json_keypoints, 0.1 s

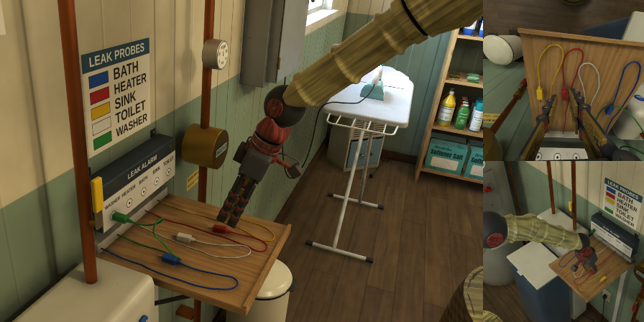R 651 -132 57, 33 1 -94, -2 100 0, 26. Camera 456 694 589, 19 -88 -43, -97 -25 7
{"arm": {"points": [612.1, -133.0, 170.0, 651.9, -155.2, 56.6, 651.1, -109.2, 56.6]}}

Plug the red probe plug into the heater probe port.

{"arm": {"points": [612.9, -132.6, 169.7, 652.6, -154.8, 56.3, 651.8, -108.9, 56.3]}}
